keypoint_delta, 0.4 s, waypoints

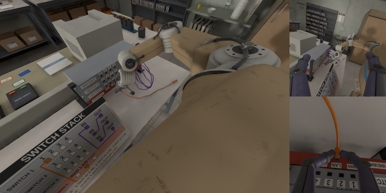R -168 536 420, -37 86 35, -62 5 -78, 7, tips 0 -13 144, 0 11 144. L -346 89 -16, 47 7 88, 85 -30 -44, 126, tips 0 75 146, 0 -74 147. Base. Head -50 56. Camera 1414, 0 83 56, 100 0 0

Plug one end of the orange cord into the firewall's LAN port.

R494501503499500496507499508t500510496i500484493 L500500500500500500500500500 B500500500
